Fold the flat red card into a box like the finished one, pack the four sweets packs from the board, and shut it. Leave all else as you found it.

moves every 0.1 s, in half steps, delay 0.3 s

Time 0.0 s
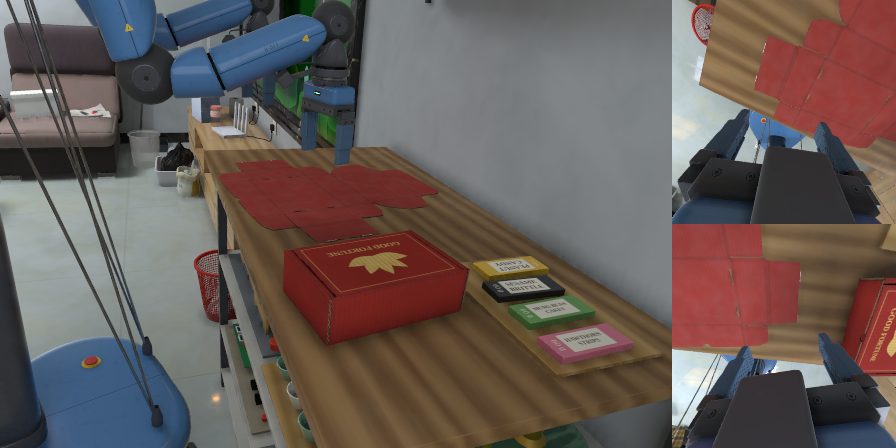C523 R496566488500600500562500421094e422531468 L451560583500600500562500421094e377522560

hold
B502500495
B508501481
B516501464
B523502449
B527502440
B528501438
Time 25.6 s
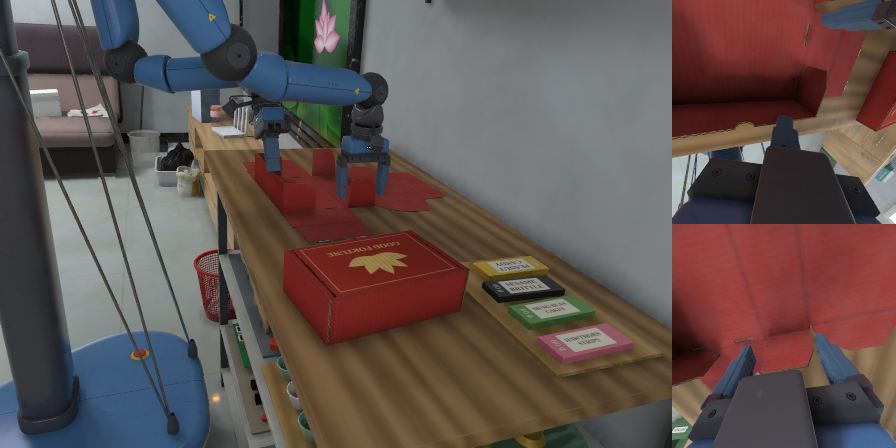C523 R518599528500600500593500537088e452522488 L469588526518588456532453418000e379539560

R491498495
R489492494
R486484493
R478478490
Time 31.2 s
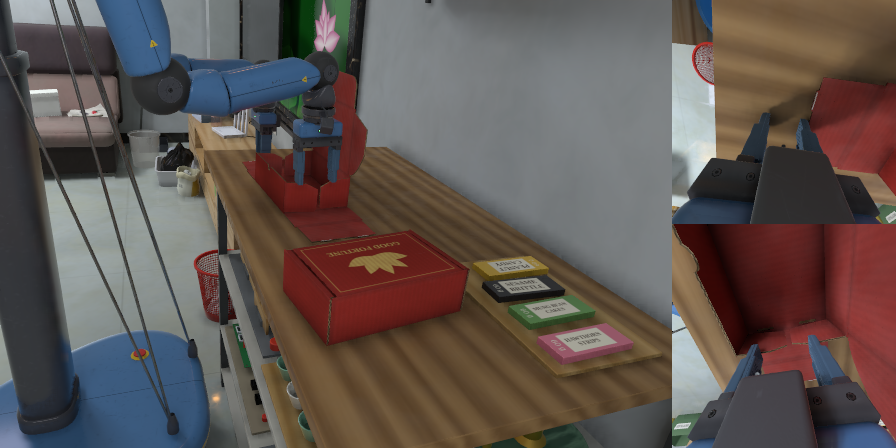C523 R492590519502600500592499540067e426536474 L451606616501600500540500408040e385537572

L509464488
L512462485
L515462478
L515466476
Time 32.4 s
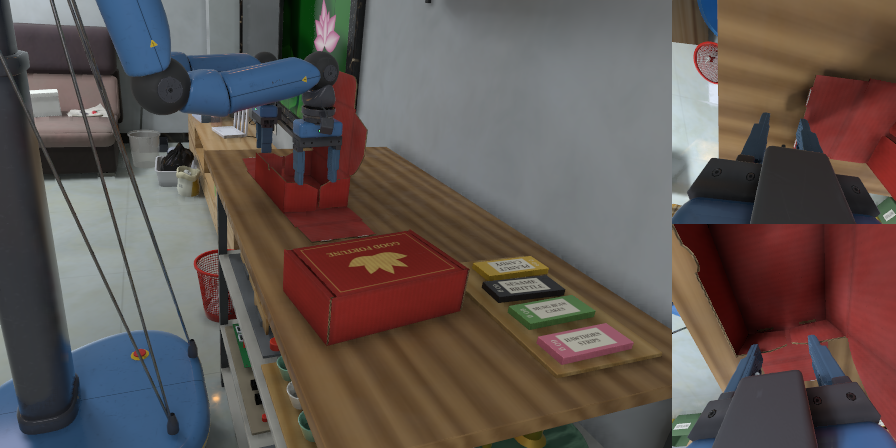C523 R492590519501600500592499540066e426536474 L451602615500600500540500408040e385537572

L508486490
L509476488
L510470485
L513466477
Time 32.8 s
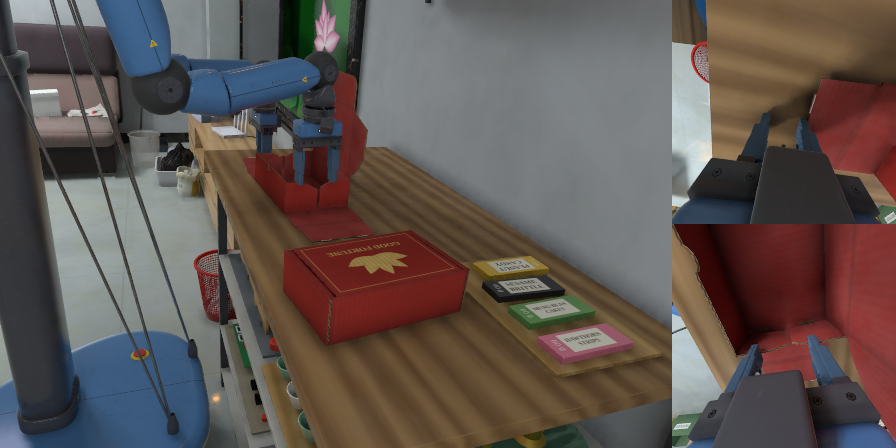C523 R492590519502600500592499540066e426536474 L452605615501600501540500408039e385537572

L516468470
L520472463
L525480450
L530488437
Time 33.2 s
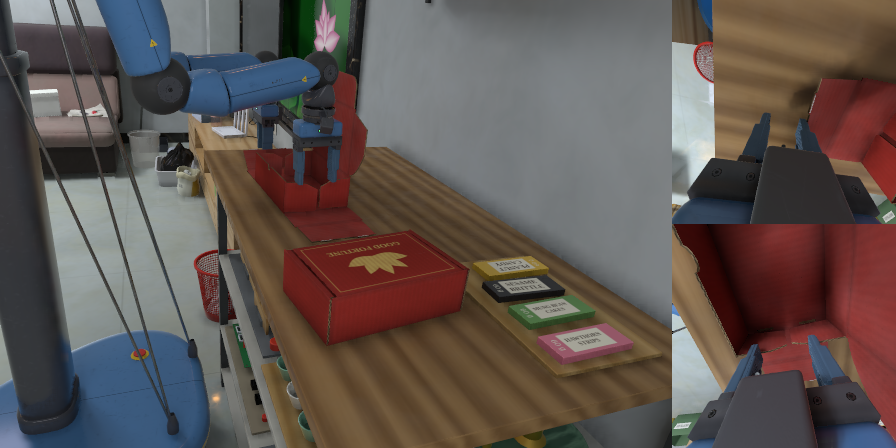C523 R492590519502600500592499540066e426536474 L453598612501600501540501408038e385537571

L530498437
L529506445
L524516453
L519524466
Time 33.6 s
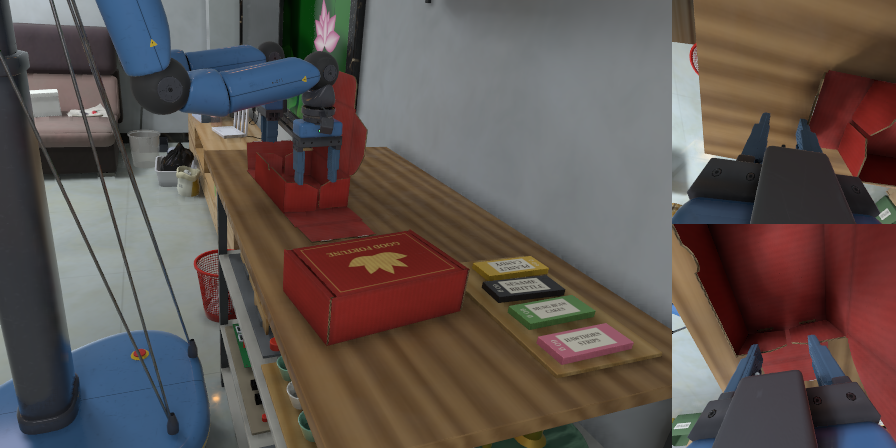C523 R492590519502600500592499540066e426536474 L457592602501600501540500408040e385538568

L504530501
L489534534
L483542545
L485546539499500502500
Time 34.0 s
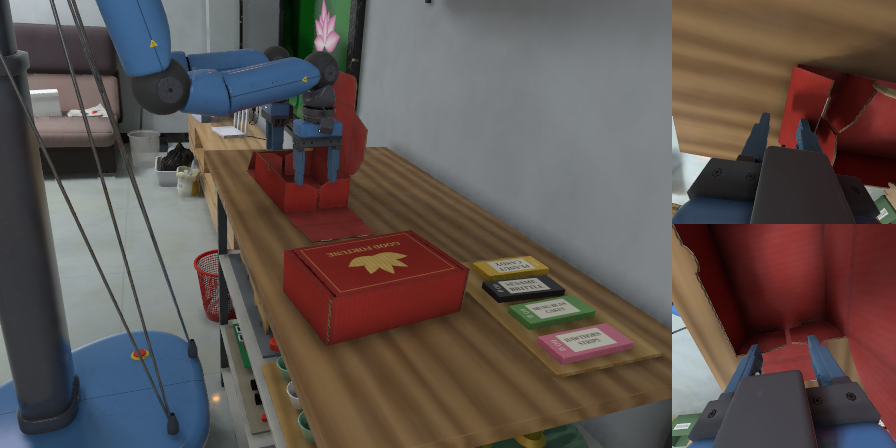C523 R492590519501600500592499540066e426536474 L462596591501600501540500408040e386538567

L493542525
L501532509
L506518496
L509504486
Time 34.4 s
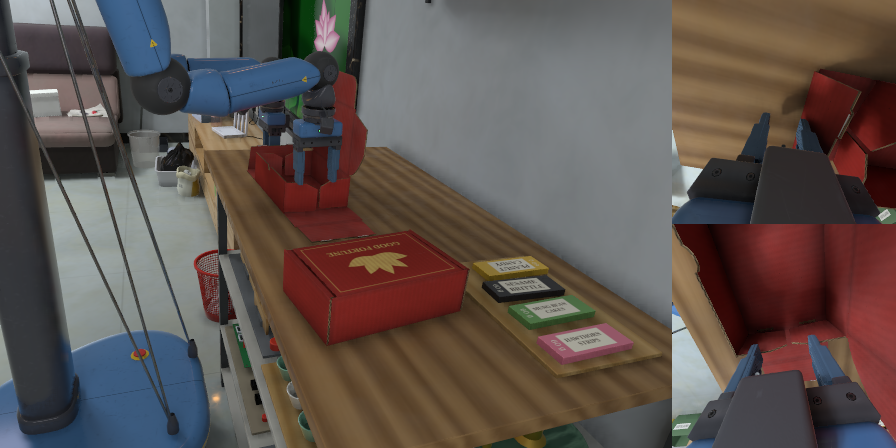C523 R492590519502600500592499540066e426536474 L458604600500600500540500408040e386538568

L511490489
L507478492
L507472492494500498500
L509470488487500495500
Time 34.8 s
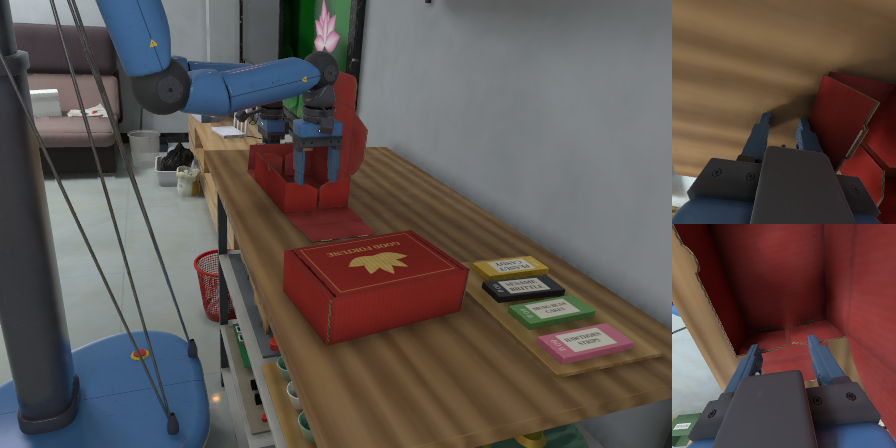C523 R492590519502600500592499540066e426536474 L458607599500600500540500408039e386537568

L513470483481500493500
L515470478476502489500
L518470470474502488500
L520474465472500490500
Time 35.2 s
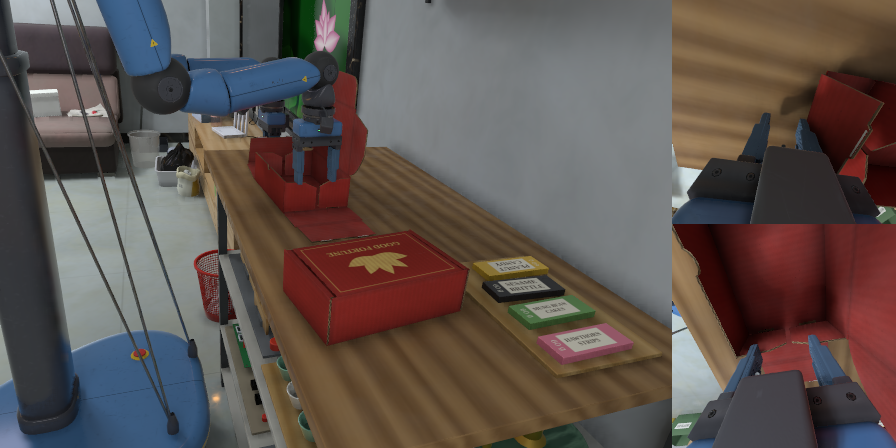C523 R492590520501600500592499540068e426536474 L459601598502600496540496409039e385538568

L521480461472500490500
L522486457474500490500
L523490455476500491500
L522490459478500492500
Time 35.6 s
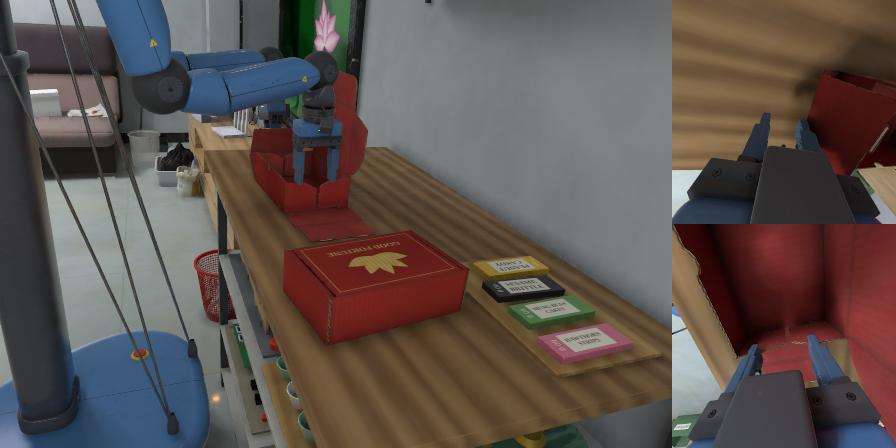C523 R492590520502600500592498540066e426536474 L462593591511596476539474412039e385538569

L515478476483500494500
L508468490491500497500
L515478476
L526500454502502501500
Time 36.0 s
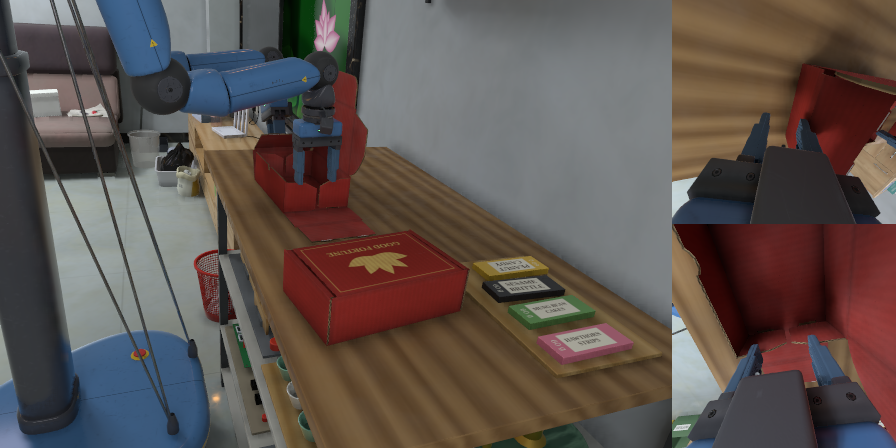C523 R492590520502600500592498540066e426536474 L466590582517590460536457418040e385538569

L526518452511502504500
L520524463518500509500
L515524476522498510500
L510524485524500511500
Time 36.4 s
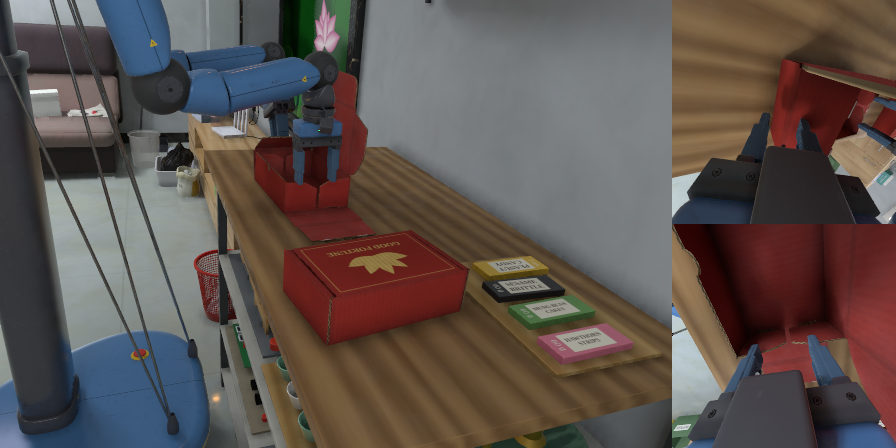C523 R492590520502600500592498539066e426536474 L468587577518589459535455418040e385538568

L507528492527500512500
L506534496529500513500
L504536500529500513500
L504534501530500511500
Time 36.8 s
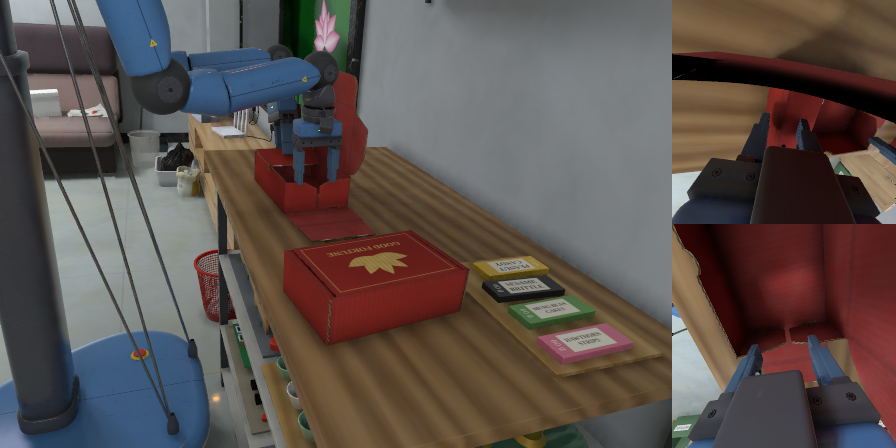C523 R492590520501600500592499539067e426536474 L471591570511596476538473412040e388537566

L507528505527498495500
L511520506523498479500
L510516508519500471500
L512512509516500468500
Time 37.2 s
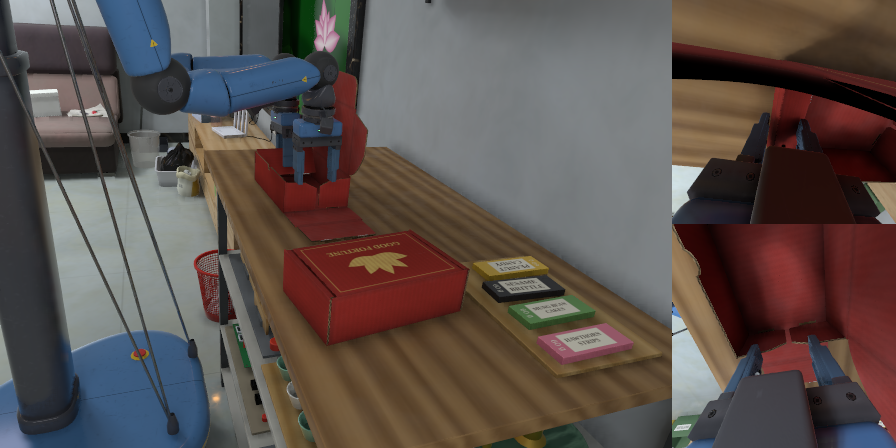C523 R492590520501600501592499539067e426536474 L471598570504600497540496408040e389537563

L511510511517500466500
L510508512515500465500
L506508517514500467500
L506506519514500469500
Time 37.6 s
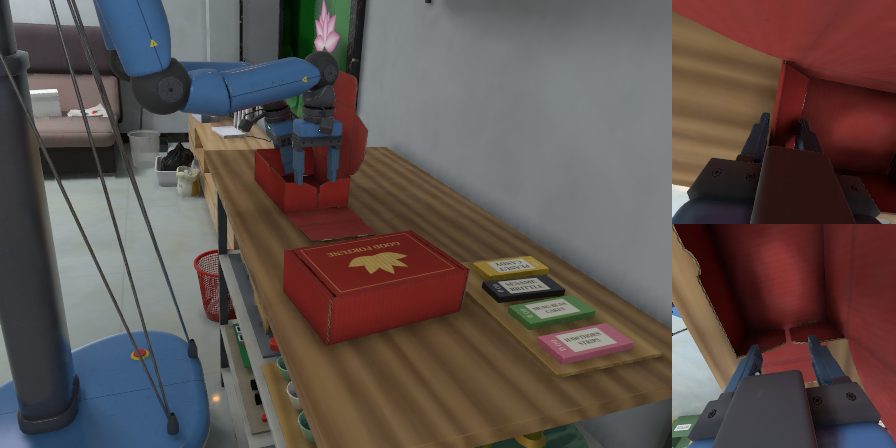C523 R492590520501600501592499539067e426536474 L473600571523597510540500408040e380539562

L505506515509500482500
L505506510504500495469
hold
hold
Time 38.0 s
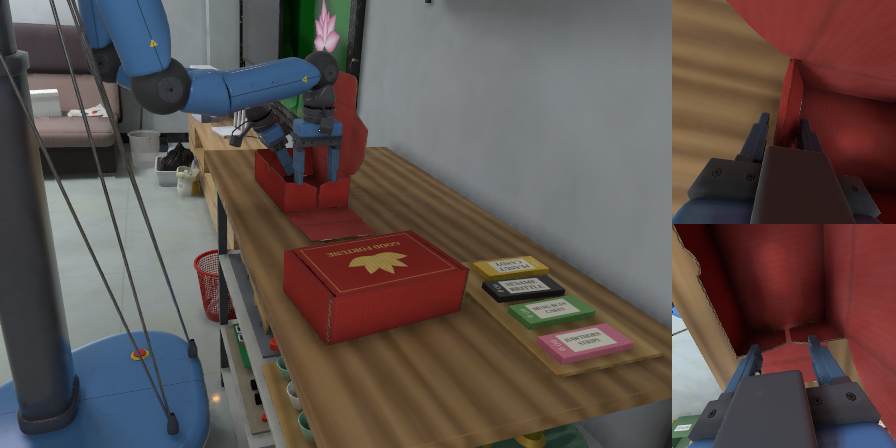C523 R492590520501600501592499539066e426536474 L473601573547586520540499408042e368539561

hold
L503502510
hold
hold
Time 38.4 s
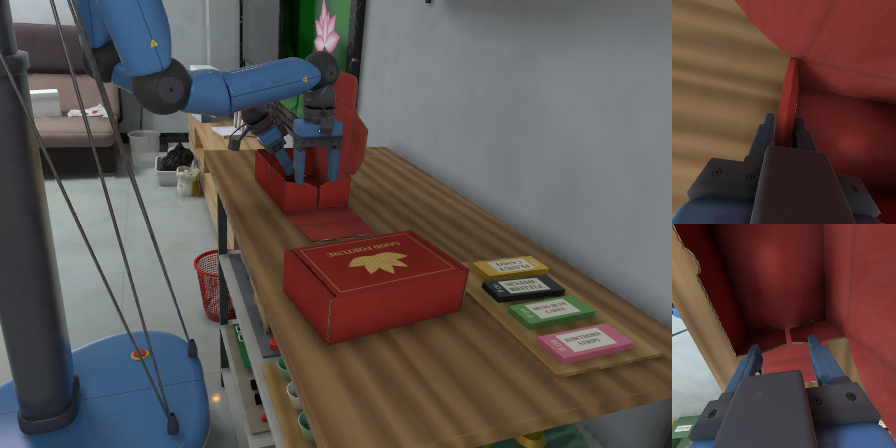C523 R492590520501600501592499539066e427536474 L474601573549585520539499408024e366539561

hold
L504502506502500501493
hold
hold
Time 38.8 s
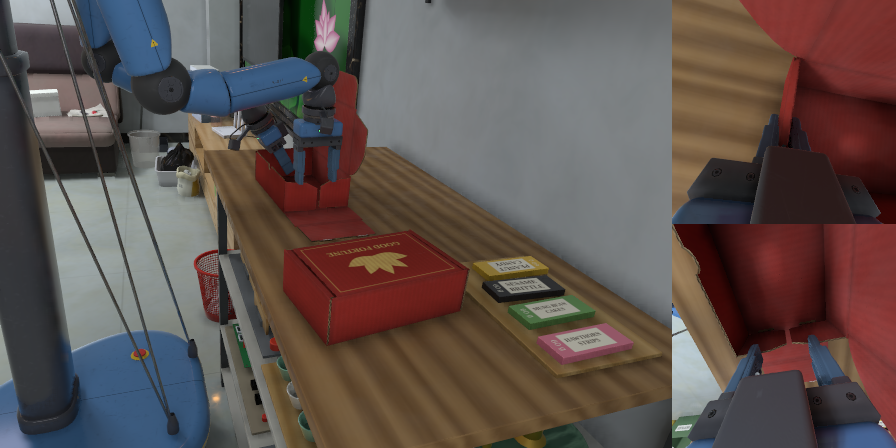C523 R492590520501600501592499539066e426536474 L473601574549585520540499408017e366539561

hold
hold
hold
hold
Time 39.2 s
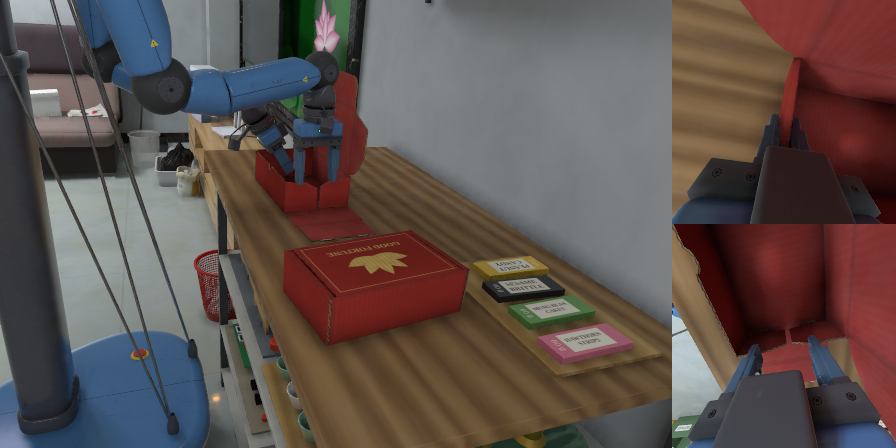C523 R492590520501600501592499539066e426536474 L473601574549585521540499408016e366539561

hold
hold
hold
L506510502502500501490
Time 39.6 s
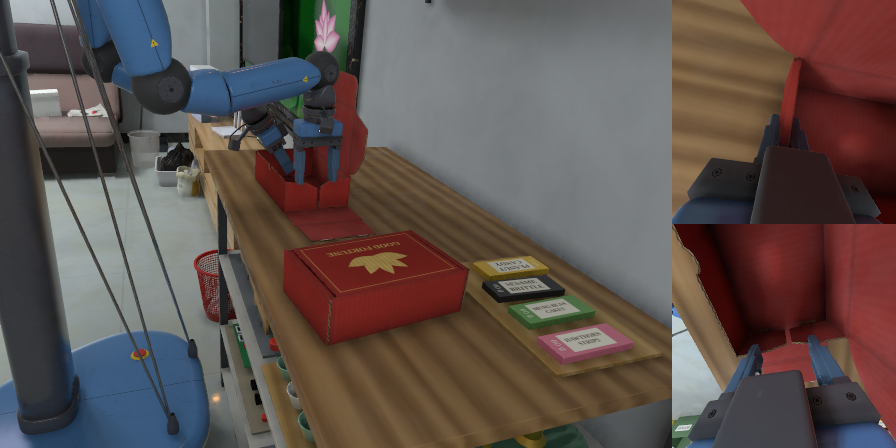C523 R492590520501600501592499539066e426536474 L473601574549585521540500408015e366539561

L505518504503500503500
L505526504
L507532505
L509540505
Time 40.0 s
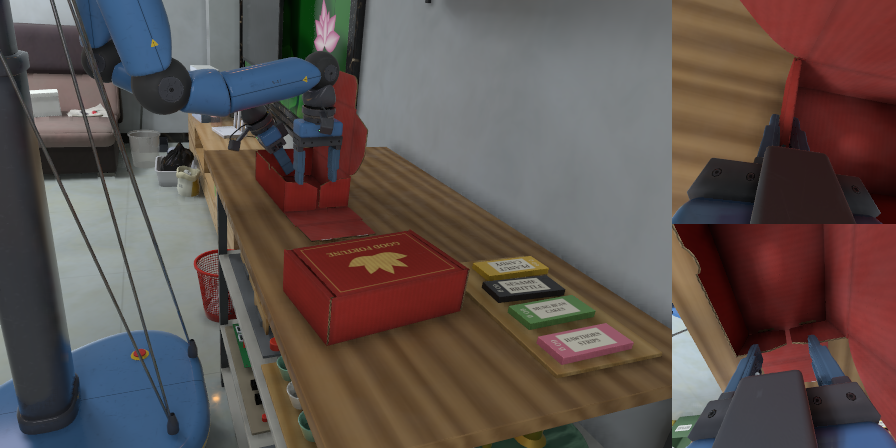C523 R492590520501600501592499539066e427536474 L473601574549584521540500408015e367539561

L509544505
L509546505503500503500
L511546506
R509506504499500502500 L509506504499500502500
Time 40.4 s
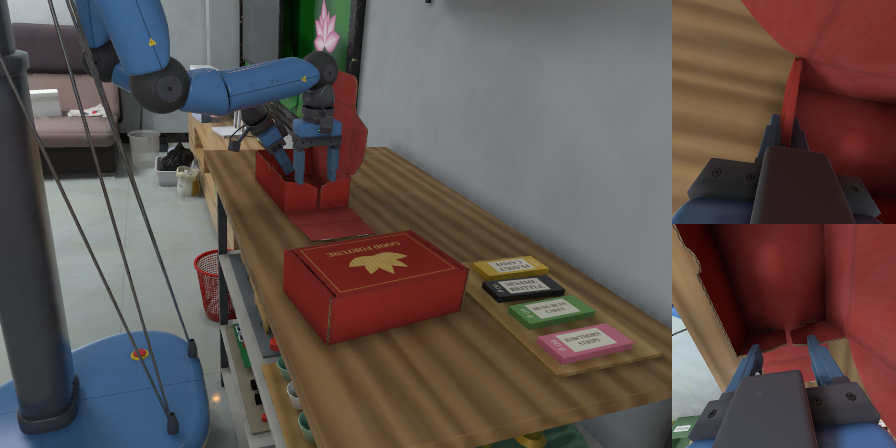C523 R492590520502600501592498539065e427536474 L473602575549584522540500408014e367539561

L510504502
L510504502
L503504499501500498504
hold
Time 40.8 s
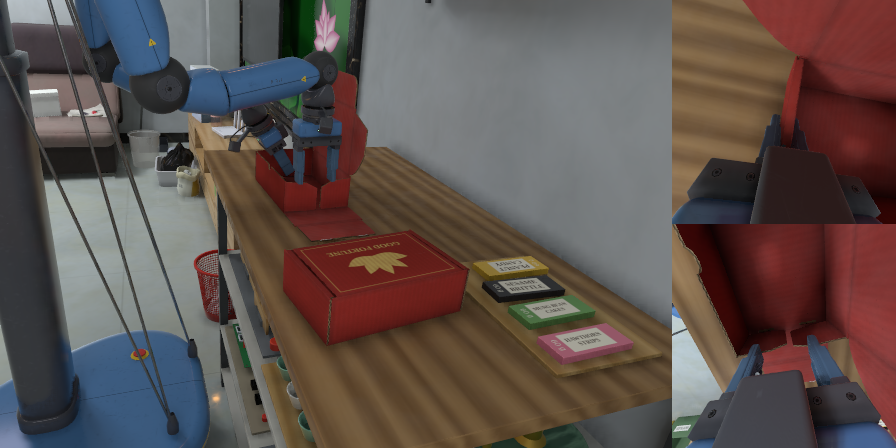C523 R492589520500600500592500539066e427536474 L474602575548585522540501408013e367540561

L500506500501500498508
L503514503503500499500
L504522506504500500500
L504528506
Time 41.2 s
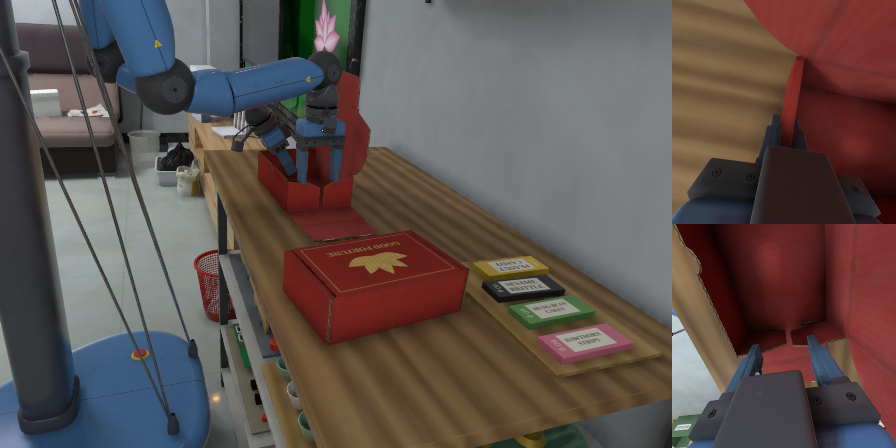C523 R493589520501600500592499539065e427536474 L475602575548585521540500408013e368539561

L505534508506498500510
L505536510510500502505
L504532512515500501500
L504532512518500503500
